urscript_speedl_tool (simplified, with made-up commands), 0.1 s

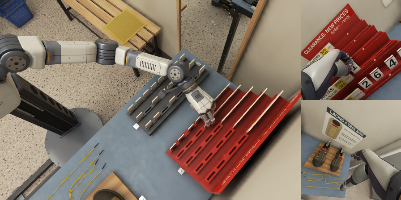R -479 484 -64, 0 100 0, 56 0 -83, 96, tips 15 -12 123, 21 106 124, 4 106 125, -13 107 122, -28 104 102. L 106 881 255, 30 89 -35, -49 46 74, 0, tips 19 -60 116, 23 -74 128, 5 -68 129, -9 -33 67, -20 -33 62. Base. Camera 990, -12 92 36, 99 13 0

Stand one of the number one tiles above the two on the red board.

right: speedl(in_tool([0.000, 0.000, 0.000, 0.00, 0.00, 0.00]), a=5)
right: rq_move(0)
right: set_thumb([0.000, 0.000, 0.000])
right: set_index([0.000, 0.000, 0.000])
right: set_middle([0.000, 0.000, 0.000])
right: set_ring([0.000, 0.000, 0.000])
right: set_little([0.000, 0.000, 0.000])
left: speedl(in_tool([-0.001, 0.019, 0.026, 0.00, 0.00, 0.00]), a=5)
left: rq_move(255)
left: set_thumb([0.000, 0.000, 0.000])
left: set_index([0.000, 0.000, 0.000])
left: set_middle([0.000, 0.000, 0.000])
left: set_ring([0.000, 0.000, 0.000])
left: set_little([0.000, 0.000, 0.000])
set_base([0.000, 0.000, 0.00])
